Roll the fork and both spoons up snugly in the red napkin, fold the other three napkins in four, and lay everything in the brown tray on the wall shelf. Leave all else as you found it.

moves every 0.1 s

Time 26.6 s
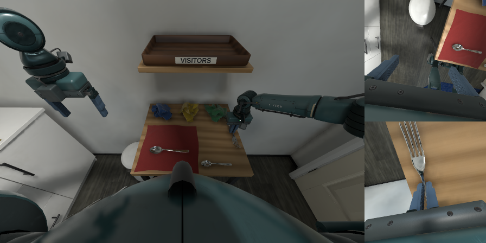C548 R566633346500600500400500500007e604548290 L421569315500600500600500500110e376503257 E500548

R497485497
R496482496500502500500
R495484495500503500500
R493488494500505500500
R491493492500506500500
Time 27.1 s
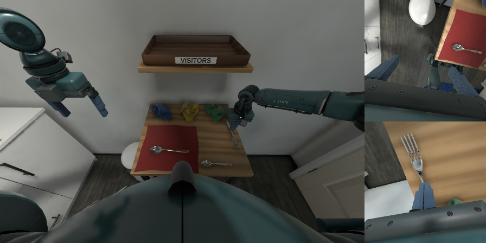C548 R564625344500600500400500506000e606544289 L421569315500600500600500500110e376503257 E500548

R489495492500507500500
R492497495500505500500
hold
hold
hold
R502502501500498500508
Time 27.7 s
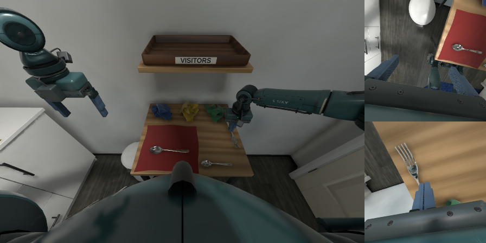C548 R561624342500600500401500511000e606543289 L421569315500600500600500500110e376503257 E500548

R504503503500496500514
R506504505500495500500
R506505506500494500508
R507505506500494500500
R506505505500495500507
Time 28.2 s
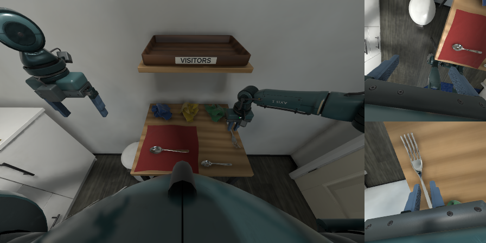C548 R564626345500600500400500501025e606545289 L421569315500600500600500500110e376503257 E500548

R505505504500496500500
R503506503500497500500
R503507502
R501507501
R501507500
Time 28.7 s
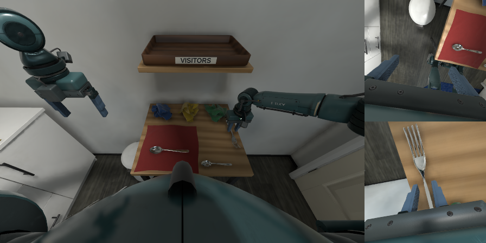C548 R566630346500600500400500498028e605546289 L421569315500600500600500500110e376503257 E500548

R500508501
R500508501
R500508500
R501506500
R501505500
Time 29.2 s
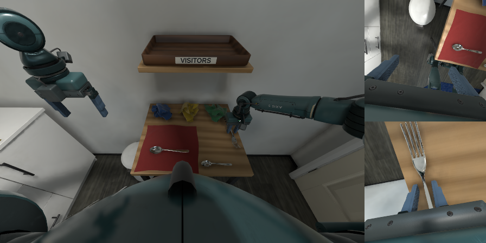C548 R566634346500600500400500498028e604548290 L421569315500600500600500500110e376503257 E500548

hold
hold
R500502500500500500496
R500503500
R501503500500500500496
hold
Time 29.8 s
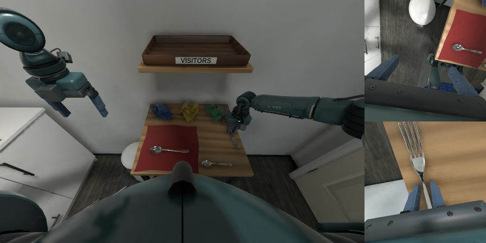C548 R565634346500600500400500498022e604549290 L421569315500600500600500500110e376503257 E500548

hold
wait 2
R502502500
R502500500500500499496
hold
R501500500500500500496
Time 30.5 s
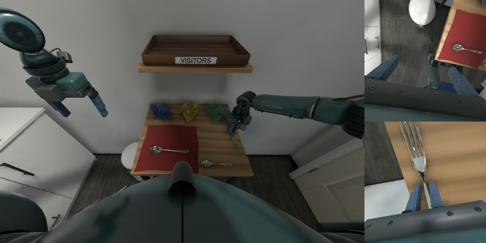C548 R566634346500600500400500498014e604548290 L421569315500600500600500500110e376503257 E500548

hold
R500500500500500500496
hold
R500500500500500500497
hold
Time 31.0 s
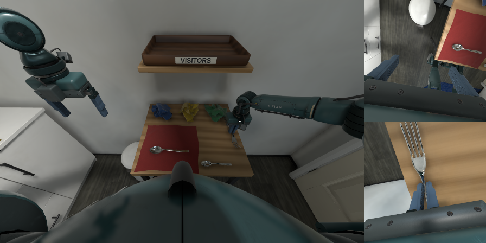C548 R566634346500600500400500498007e604548290 L421569315500600500600500500110e376503257 E500548

hold
hold
R500500500500500500497
hold
hold
R500496500
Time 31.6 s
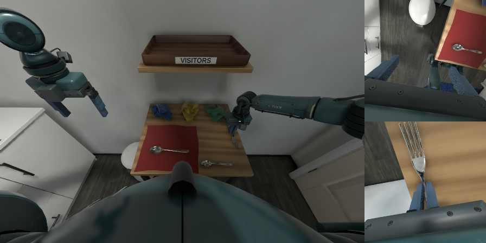C548 R566634346500600500400500498007e604548290 L421569315500600500600500500110e376503257 E500548

R499492499500501500500
R498488498500502500500
R497488498
R497488498500502500500
R497490497500502500500
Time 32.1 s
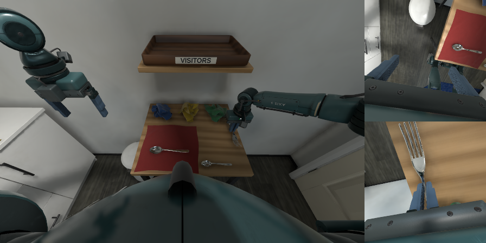C548 R565629345500600500400500500007e606546289 L421569315500600500600500500110e376503257 E500548

R495492496500504500500
R493493494500505500500
R489494492500508500500
R486494491500510500500
R481495489500512500500
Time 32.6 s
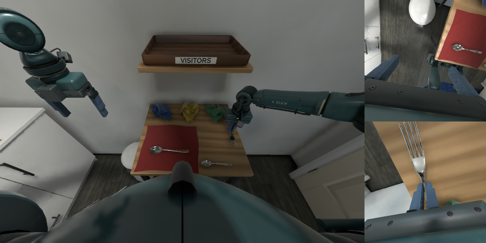C548 R560625342500600500401500512007e606544289 L421569315500600500600500500110e376503257 E500548

R478495488500514500500
R477495487500516500500
R475495486500517500500e493497506
R473496486500517501500e492496507
R472497486500518501500
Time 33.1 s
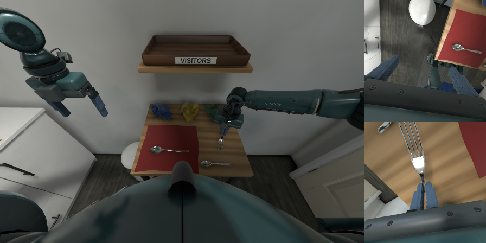C548 R548622335500600500408500539007e603543291 L421569315500600500600500500110e376503257 E500548

R472498486499518500500
R472498487499518500500
R473498488500517501500
R474499489500516501500
R473500490500515500500
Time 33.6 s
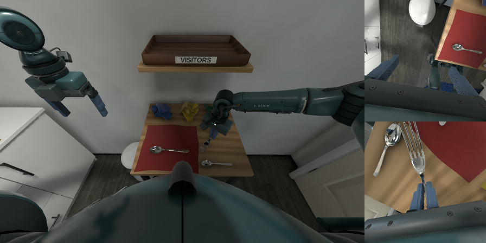C548 R533621328500600500425500566007e597543296 L421569315500600500600500500110e376503257 E500548

R472500491500515500500
R471500492500516500500
R469500491500517500500
R467500492500517501500
R467500492500516501500
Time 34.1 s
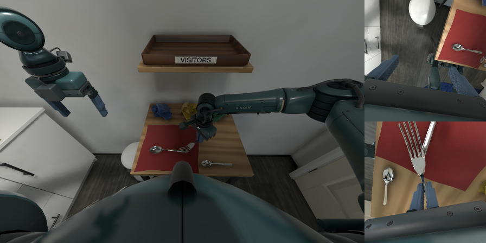C548 R518621324500600500447500585007e586546302 L421569315500600500600500500110e376503257 E500548

R467501492500516500500
R467501492500516500500
R467500493500516500500e471501508
R469500493500515501500
R471500494500513501500
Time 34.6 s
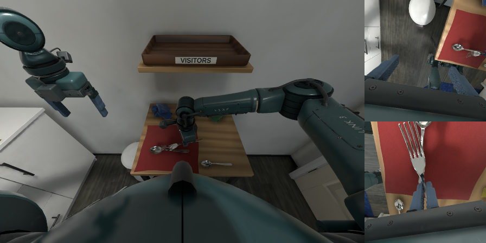C548 R501622320500600500474500596007e571548306 L421569315500600500600500500110e376503257 E500548

R473501495500512500500
R476501496500511500500
R480502497500510500500
R484503498500508501500
R485505499500506501500
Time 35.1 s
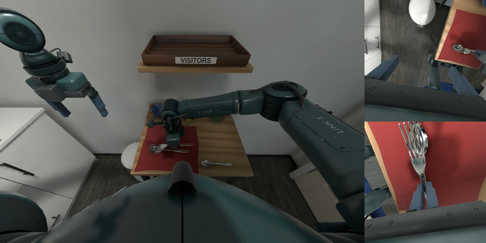C548 R489623318500600500492500600007e560550307 L421569315500600500600500500110e376503257 E500548

R487507499501506500500
R488508499500505500500
R490508499500504500500
R493506500500503500500
R496503499
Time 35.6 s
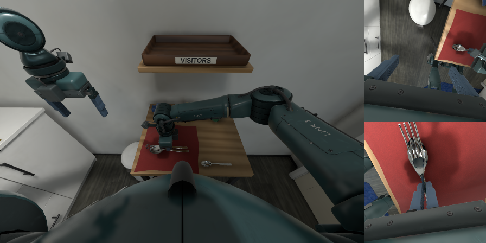C548 R483627318500600500501500600007e554553307 L421569315500600500600500500110e376503257 E500548

R499501500
hold
hold
R501502500
R501504500
R501505500
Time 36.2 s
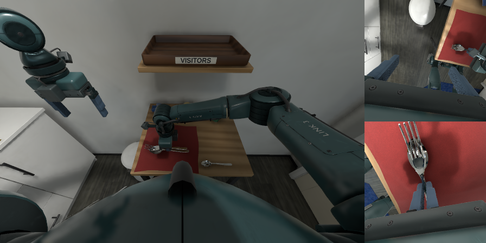C548 R483628318500600500501500600007e554554307 L421569315500600500600500500110e376503257 E500548

R501505500
R500505499
R500505500
R500504500
R501503500
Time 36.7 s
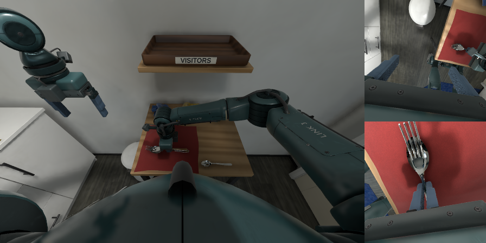C548 R483630318500600500501500600007e554555306 L421569315500600500600500500110e376503257 E500548

hold
hold
R500501500
hold
R500501500500500500505
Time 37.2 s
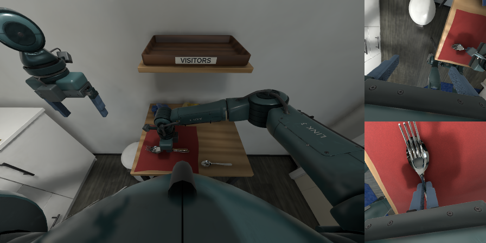C548 R483631318500600500501500600007e554555306 L421569315500600500600500500110e376503257 E500548

hold
R500501500500500500506
hold
R500500500500500500509
hold
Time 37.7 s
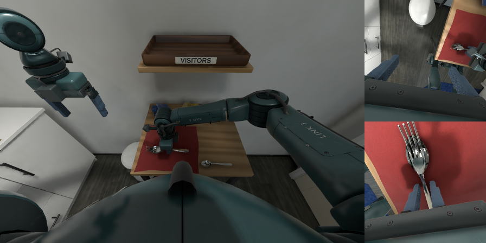C548 R483631318500600500501500600025e554555306 L421569315500600500600500500110e376503257 E500548

hold
hold
R503491499
R506483499500500500504
R508480499
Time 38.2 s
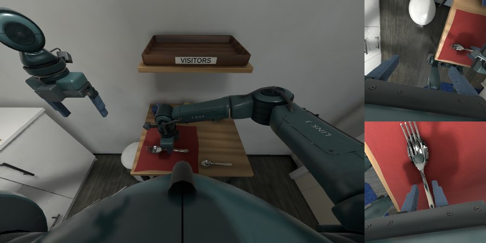C548 R485627318500600500501500600030e556553307 L421569315500600500600500500110e376503257 E500548

R510484498
R515491497
R520497495
R526500494500501500500
R531500492
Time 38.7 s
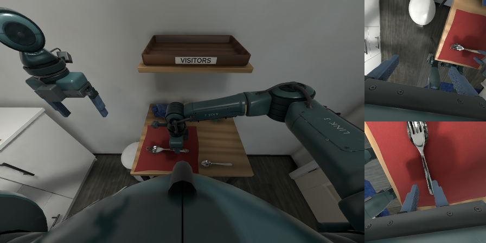C548 R495623315500600500502500600030e565550307 L421569315500600500600500500110e376503257 E500548

R535500490500501500500
R538500489
R540500489500501500500
R541500488499502499500
R540501487
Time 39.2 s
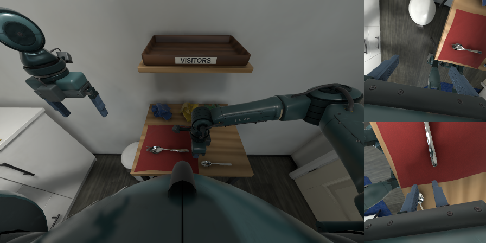C548 R515623309500600500504500600030e585549301 L421569315500600500600500500110e376503257 E500548

R538501488
R535500489500501500500e532493483
R531501490
R526504492
R524509492500500499497
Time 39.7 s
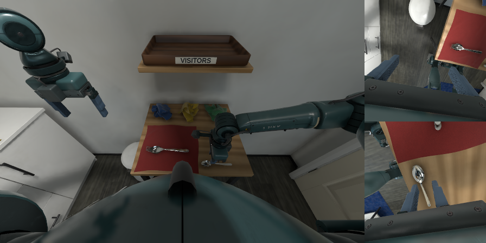C548 R532624303500600500505500600030e601546292 L421569315500600500600500500110e376503257 E500548

R520512493
R516512495
R509507497
hold
R500500500
hold
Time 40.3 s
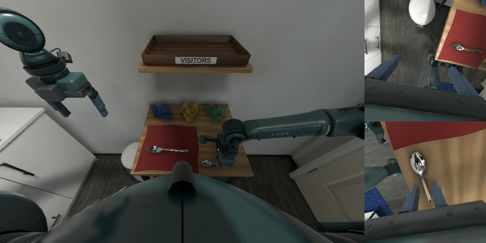C548 R537628301500600500505500600027e606548288 L421569315500600500600500500110e376503257 E500548

hold
R500503500500499500500
R500505500
R499507500
R499507500500500500497
R499508499500499500500
